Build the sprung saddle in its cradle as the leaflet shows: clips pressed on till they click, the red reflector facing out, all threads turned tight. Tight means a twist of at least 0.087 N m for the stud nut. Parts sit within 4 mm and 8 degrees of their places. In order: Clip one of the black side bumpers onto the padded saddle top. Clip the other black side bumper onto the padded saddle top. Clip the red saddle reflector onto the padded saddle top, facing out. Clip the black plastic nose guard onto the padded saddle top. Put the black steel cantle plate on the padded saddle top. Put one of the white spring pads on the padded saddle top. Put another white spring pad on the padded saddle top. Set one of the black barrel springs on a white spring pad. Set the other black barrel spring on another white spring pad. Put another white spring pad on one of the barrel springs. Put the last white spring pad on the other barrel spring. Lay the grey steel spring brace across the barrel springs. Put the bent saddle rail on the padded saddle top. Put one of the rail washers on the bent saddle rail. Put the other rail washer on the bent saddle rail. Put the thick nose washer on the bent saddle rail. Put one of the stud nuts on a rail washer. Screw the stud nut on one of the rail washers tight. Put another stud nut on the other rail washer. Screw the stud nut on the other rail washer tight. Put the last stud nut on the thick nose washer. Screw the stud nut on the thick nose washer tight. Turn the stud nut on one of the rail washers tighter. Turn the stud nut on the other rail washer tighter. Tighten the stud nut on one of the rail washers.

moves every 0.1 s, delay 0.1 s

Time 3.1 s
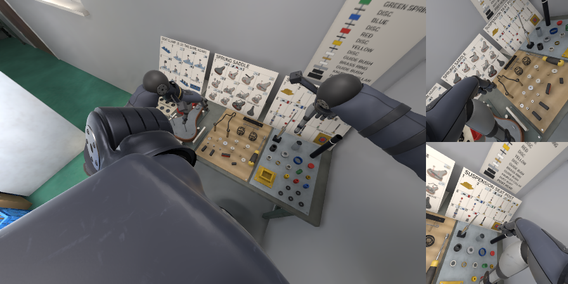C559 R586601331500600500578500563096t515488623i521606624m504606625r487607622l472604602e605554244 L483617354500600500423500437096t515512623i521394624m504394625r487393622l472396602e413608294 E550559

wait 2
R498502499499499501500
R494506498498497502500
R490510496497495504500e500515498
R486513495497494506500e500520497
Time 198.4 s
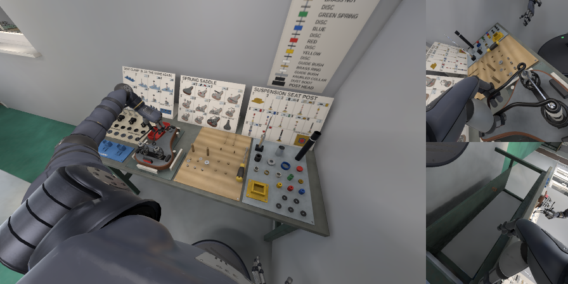C549 R559687247552530580415522547096t515488623i521606624m504606625r487607622l472604602e534609147 L429630384500600501404500528019t515472624i524436625m506440623r489457556l478458551e400585317 E532549

L500500500505498497500e491499491
L500499500504499498500
hold
L501499500
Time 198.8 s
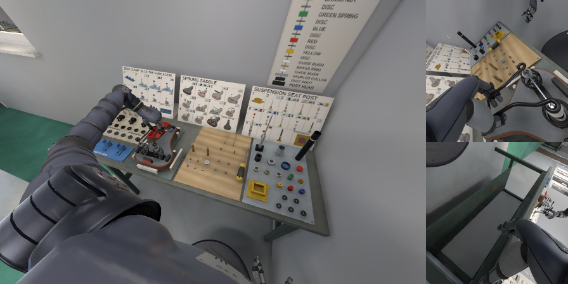C549 R559687247552530580415522548096t515488623i521606624m504606625r487607622l472604602e535609147 L429630384503600506404501526019t515472624i524436625m506440623r489457556l478458551e398584314 E532549

Lt500492498i499505499
L500500499500500499500
L500500499502500498500
L500500500503500498500
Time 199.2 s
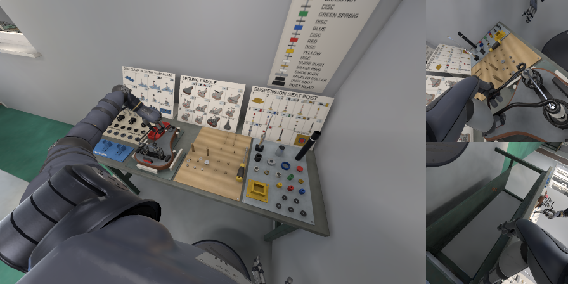C549 R559687247552530580415522547096t515488623i521606624m504606625r487607622l472604602e534609147 L429630384504600506404502526018t514471623i523436625m506440623r489457556l478458551e397585314 E532549

L500502500
L501504500501500500500
L501506500
L500507500
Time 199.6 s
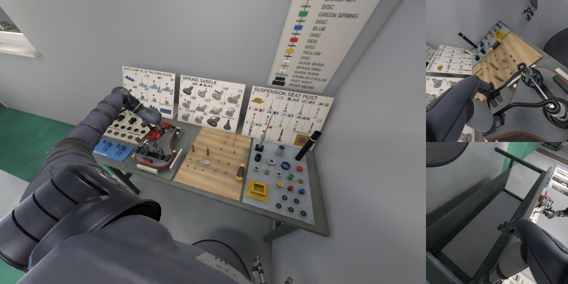C549 R559687247552530580415522547096t515488623i521606624m504606625r487607622l472604602e534609147 L429632384505599509404503526018t514471623i523436625m506440623r489457556l478458551e397586313 E532549

L500507499
L500506499t502494499
L500505500499500500500
L500504500498500501500
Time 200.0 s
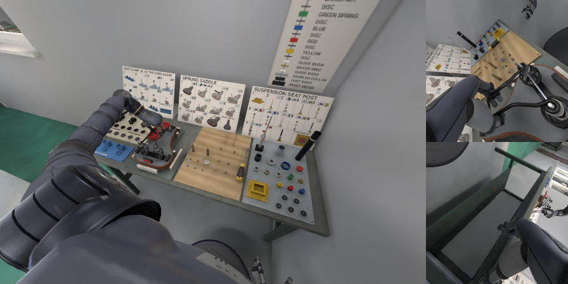C549 R559687247552530580415522548096t515488623i521606624m504606625r487607622l472604602e534609147 L429635384505600508404503526018t515471623i523436625m506440623r489457556l478458551e398587313 E532549

L501502500
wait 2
Lt500495499i500504499
Lt500498500i500502500
Lt500501500i500499500m500499500
Lt500502500i500498500m500498500
L500500500t500503500i500497500m500496500
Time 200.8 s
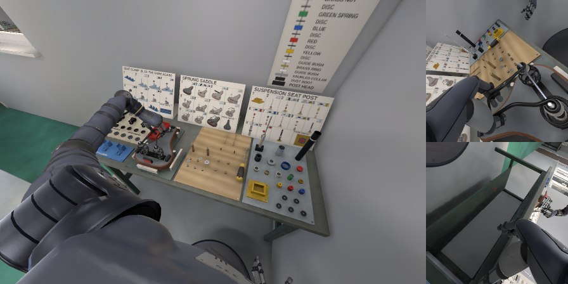C549 R559687247552530580415522548096t515488623i521606624m504606625r487607622l472604602e534609147 L429635384504600507404502526021t514473624i524434625m506439623r489457556l478458551e398587313 E532549

Lt501503500i500496500m500495500
Lt501513500i500487500m500484501r500502504l501502504
Lt501514501i500486501m500482502r500501503l500501503
Li500489500r500502507l501502506
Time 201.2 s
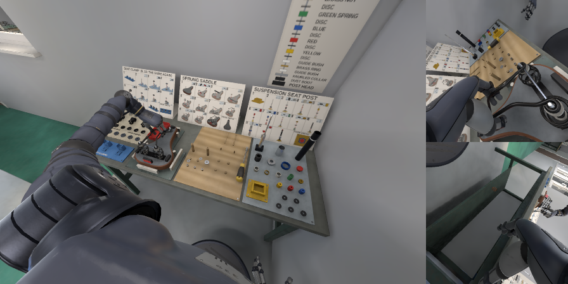C549 R559687247552530580415522548096t515488623i521606624m504606625r487607622l472604602e534609147 L429635384504600507404502526032t515477624i524429625m506433624r490457556l478458551e398587313 E532549

Li500495500m500493501r500501504
Lt500502500r500500504l500500503
Li500499500m500499500r500500502l500500502
Lm500499500r500500502l500500502
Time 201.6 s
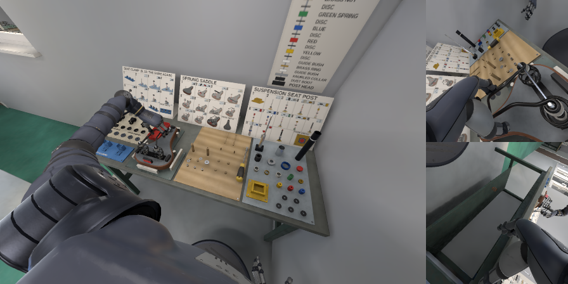C549 R559687247552530580415522548096t515488623i521606624m504606625r487607622l472604602e534609147 L429635384504600507404502526056t515489624i524418625m506418625r490459563l478460557e398587313 E532549

hold
L500499500r500500502
L500495500
L500490500r500501501l501501501
L500484500
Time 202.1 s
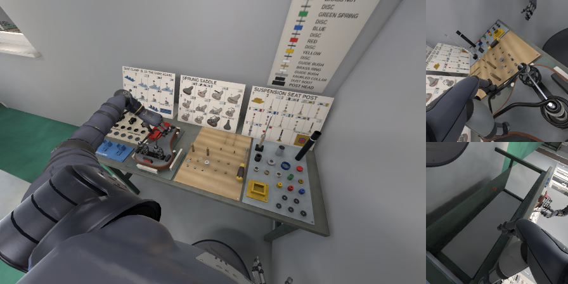C549 R559687247552530580415522548096t515488623i521606624m504606625r487607622l472604602e534609147 L429633384504600507404502526057t515489624i524418625m506417625r490459566l478461559e398586313 E532549

L500480499
L500481500
L500485500
L500491500
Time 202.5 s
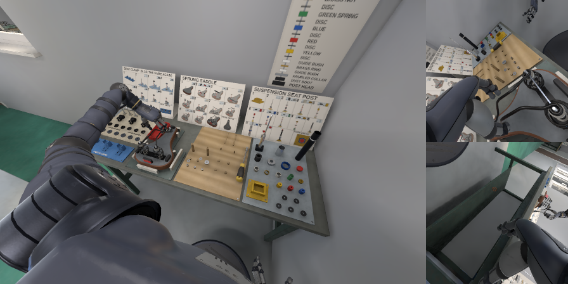C549 R559687247552530580415522548096t515488623i521606624m504606625r487607622l472604602e534609147 L429626384504600507404502526057t515489624i524418625m506417625r490460566l479461560e397584314 E532549

hold
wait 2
Lt500501500i500498500m500501500
Lt500506501i498493501m499512496
Lt500514501i495485501m499530480
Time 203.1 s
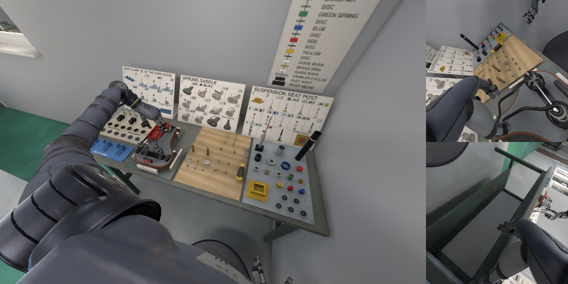C549 R559687247552530580415522548096t515488623i521606624m504606625r487607622l472604602e534609147 L429625384504600507404502526058t515491625i523415626m506420625r490460566l479461560e396583314 E532549

Lt500519499i494481499m499536461
Lt500517497i494485497m500526459
Lt500510498m500509472
Lt500505499i497497499m501503489
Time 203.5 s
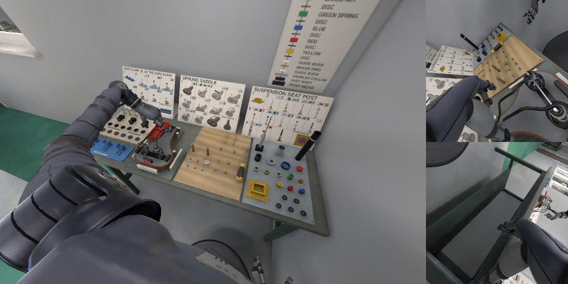C549 R559687247552530580415522548096t515488623i521606624m504606625r487607622l472604602e534609147 L429625384504600507404502526070t515511623i516396624m505456581r490460566l479461560e396583314 E532549

Lm501501494
Lm501501496
hold
L504500498t500492502i500511502
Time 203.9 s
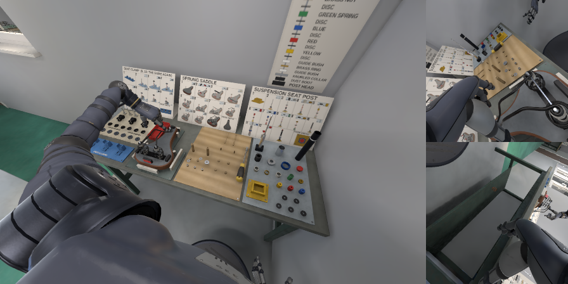C549 R559687247552530580415522548096t515488623i521606624m504606625r487607622l472604602e534609147 L429625384504600507404502526071t515512623i515395624m506457575r490460566l479461560e396583314 E532549

L511499495499501500500t500489502
L520498492t500489501i500514500
L529496490499502500500t500490499i500511493
L537496488499503500500t500491494i500511488e502503500
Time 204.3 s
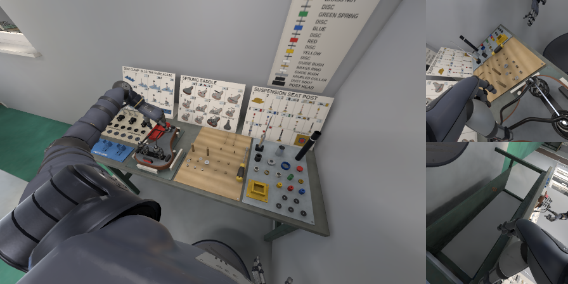C549 R559687247552530580415522548096t515488623i521606624m504606625r487607622l472604602e534609147 L435625381504600506404502527053t515501625i515409625m506457575r490460566l479461560e396584313 E532549

L544498486499503501500t500489488i501511483
L546504481499503501500t500488483i501510488
L544513476499504501500t501490487i502510494
L538523475498505501500t501488492i501510499
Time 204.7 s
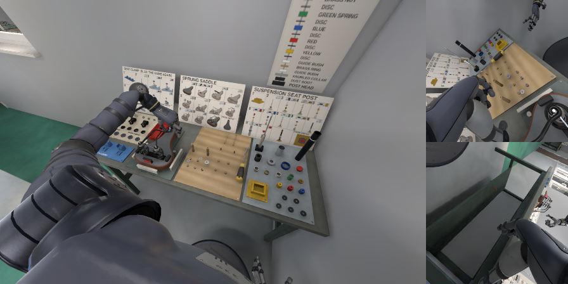C549 R559687247552530580415522548096t515488623i521606624m504606625r487607622l472604602e534609147 L453625374503600504405501532031t516486611i516424608m506457575r490460566l479461560e398587313 E532549

L531532475498505500500t501490497i500505500
L524540478498504500500t500495499i500505500
L517545483498504501500t500499500
L511545488499504501500
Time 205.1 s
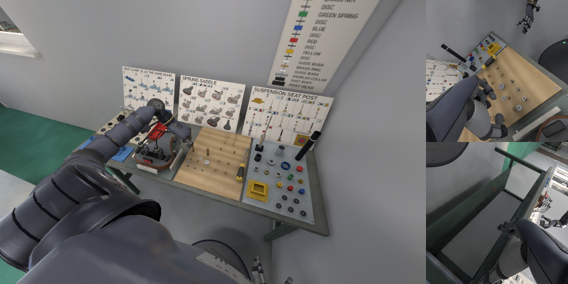C549 R559687247552530580415522548096t515488623i521606624m504606625r487607622l472604602e534609147 L466643363501600501408500539017t516477606i517432608m506457575r490460566l479461560e403597311 E532549

L507541493499503500500t500498500
L504534496499502500500t500499500
L502525499t500498499i500503499m500500499r500500499l500499499
L500515499t501498500i500500499r501500500l500499500
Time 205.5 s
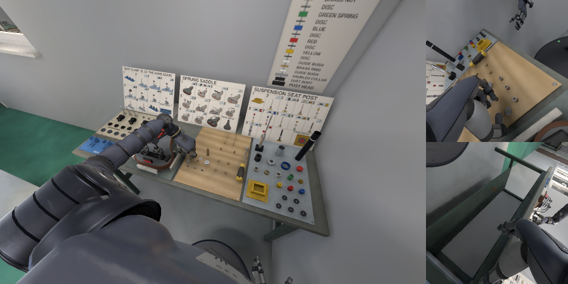C549 R559687247552530580415522548096t515488623i521606624m504606625r487607622l472604602e534609147 L469658361500600499409501542015t516475606i517434608m506457575r490460566l479461560e407603309 E532549

L500506499i500502499
Li500498500r500500501
Lt500499500i500499501
hold
L499503501500501500500
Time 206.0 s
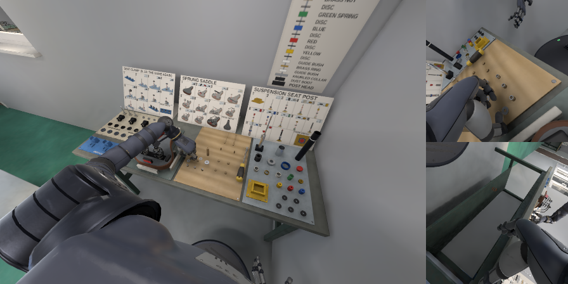C549 R559687247552530580415522547096t515488623i521606624m504606625r487607622l472604602e534609147 L469659361501600500409501542013t517473606i517433607m506457574r490460566l479460560e407604309 E532549

L499509501
L499513500501501501500
L499515500
L500513500
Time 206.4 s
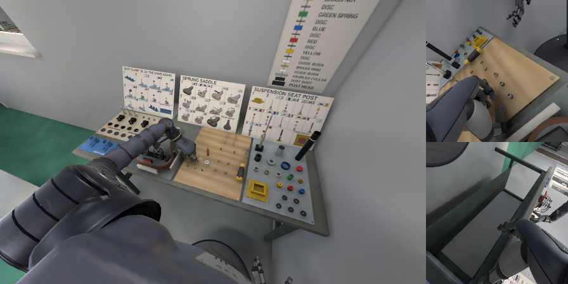C549 R559687247552530580415522548096t515488623i521606624m504606625r487607622l472604602e534609147 L468663361500600501410499544013t517473606i517433608m506457574r490460566l479460560e409605309 E532549

L500509500
L500505500
L500502500
hold
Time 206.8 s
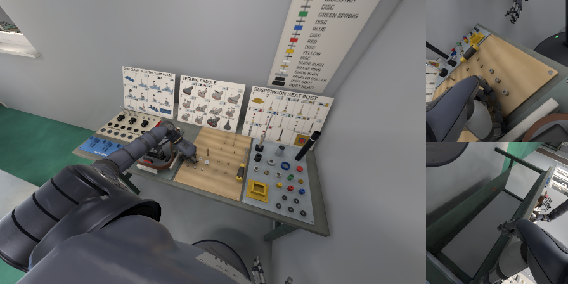C549 R559687247552530580415522548096t515488623i521606624m504606625r487607622l472604602e534609147 L468667361500600501410500544013t517473606i518433608m506457574r490460566l479460560e410606308 E532549

Lt500496500i500504500
Lt500495500i500505500
hold
Li500505500
Lt500498500i500505500
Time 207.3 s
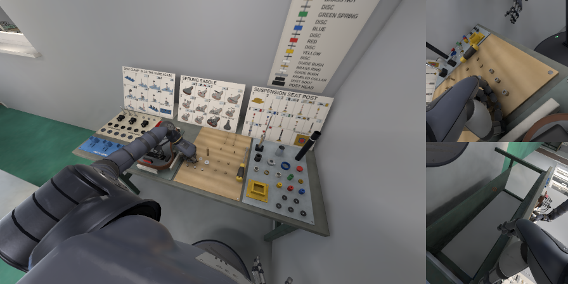C549 R559687247552530580415522548096t515488623i521606624m504606625r487607622l472604602e534609147 L468667361500600501410500544007t517469606i518438608m506457574r490460566l479460560e410606308 E532549

hold
Lt500501500i500501500
Lt500499499i500502499r500500499l500500499
Lt501498498i501503498m500500497r500500497l500500497
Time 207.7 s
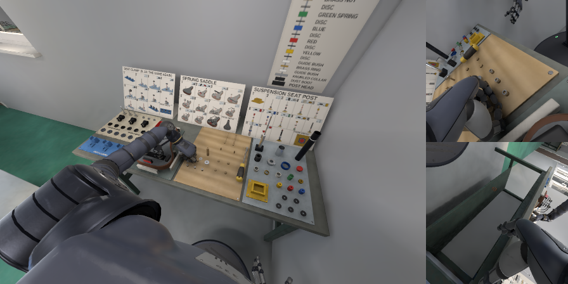C549 R559687247552530580415522548096t515488623i521606624m504606625r487607622l472604602e534609147 L468667361500600501410499544004t517468607i518441608m506457574r490460566l479460560e410606308 E532549

Lt501496498i501504498
Lm500500497r500500497
Lm500500497r500500497l501499498
Lm500500497l501499498
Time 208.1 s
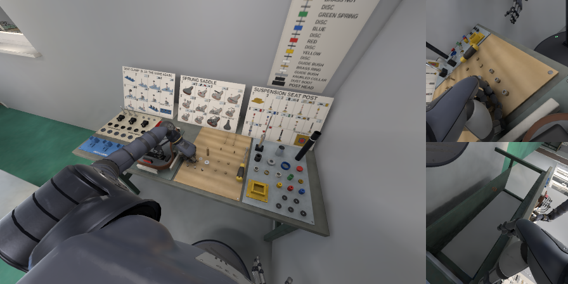C549 R559687247552530580415522548096t515488623i521606624m504606625r487607622l472604602e534609147 L468667361500600501410499544004t518468606i519441608m507457571r490460563l478460557e410606308 E532549

L500500500m500500497r500500497l501499498
L500496500m500500497r500500497l500500498
L500491500500499500500
L500484500500497500500t499497498m500499498r500499498l500500498
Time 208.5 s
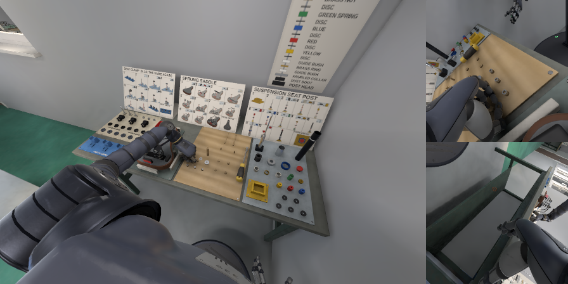C549 R559687247552530580415522548096t515488623i521606624m504606625r487607622l472604602e534609147 L468666361500600501410499543004t518467606i518441608m507457567r490460560l479459554e409605308 E532549

L499478500500493500500
L497469500500485500500
L493461500500478500500
L488457501500473499500m500500499r500499499
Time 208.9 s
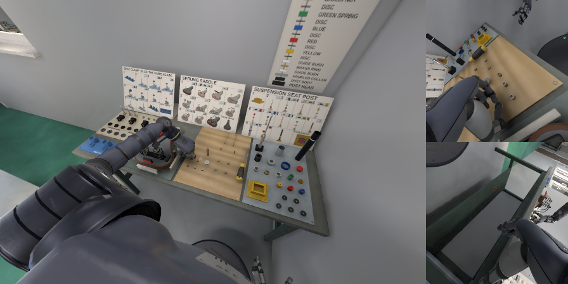C549 R559687247552530580415522547096t515488623i521606624m504606625r487607622l472604602e534609147 L467655361499600501404499528004t518467606i518440608m507456565r490459558l479459553e401600305 E532549

L483458501500470499500
L478463501499469500500
L474468502499468500500
L470473503500468500500
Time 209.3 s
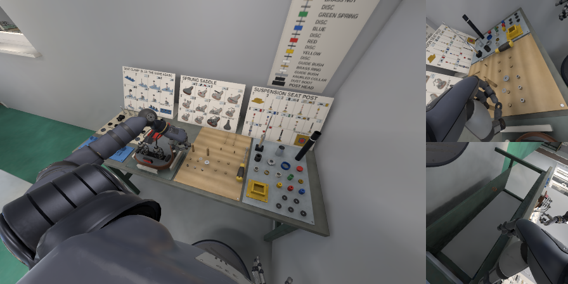C549 R559687247552530580415522548096t515488623i521606624m504606625r487607622l472604602e534609147 L459638362500600500401500484004t518467606i518441608m507456564r490458557l479459553e390592295 E532549

L467477503500468500500
L465482503500468500500
L463486503500468500500
L461490503499468500500
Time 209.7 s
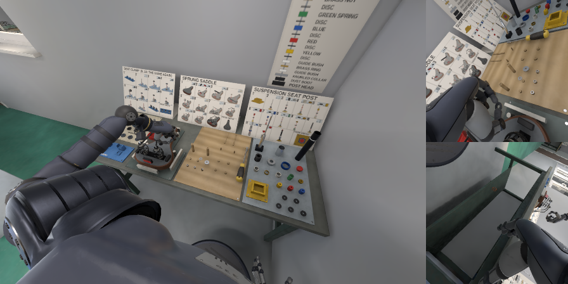C549 R559687247552530580415522548096t515488623i521606624m504606625r487607622l472604602e534609147 L445628364500600501420501440004t518467606i518440608m507456564r490458557l479459553e386595281 E532549

L460493504499468501500
L457497504500468501500
L455500504500469501500
L457504504500472500500
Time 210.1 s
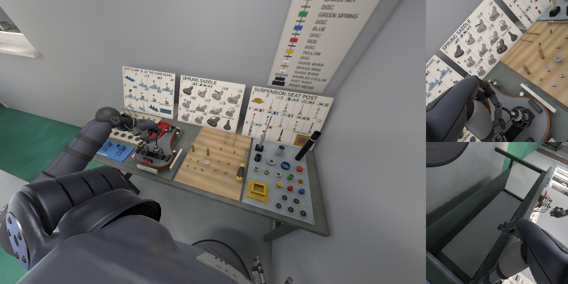C549 R559687247552530580415522548096t515488623i521606624m504606625r487607622l472604602e534609147 L427625365500600501456501410004t518467606i518440608m507456564r490458557l479459553e387599272 E532549

L461507504500476500500
L470510503499483501500
L480510502499489501500
L491507501
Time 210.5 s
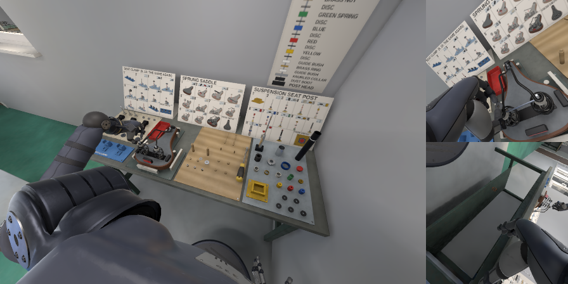C549 R559687247552530580415522548096t515488623i521606624m504606625r487607622l472604602e534609147 L412628367500600500486500401004t518467606i518440608m507456564r490458557l479459553e389601268 E532549

L498503500
L500500500500500501500
hold
L501500500
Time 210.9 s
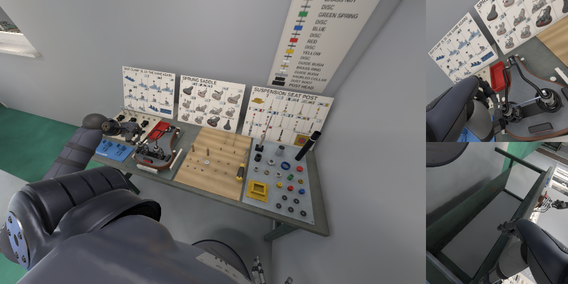C549 R559687247552530580415522548096t515488623i521606624m504606625r487607622l472604602e534609147 L410629367499600500488500401004t518467606i518440608m507456564r490458557l479459553e389602268 E532549

hold
L501501499500499499500
L501502498
L501504499
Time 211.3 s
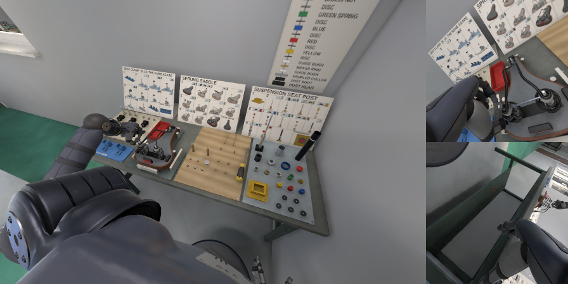C549 R559687247552530580415522548096t515488623i521606624m504606625r487607622l472604602e534609147 L411630366500600500489500401004t518467606i518440608m507456564r490458557l479459553e389602267 E532549

L501505500
L500506500
L500506500
L500506500
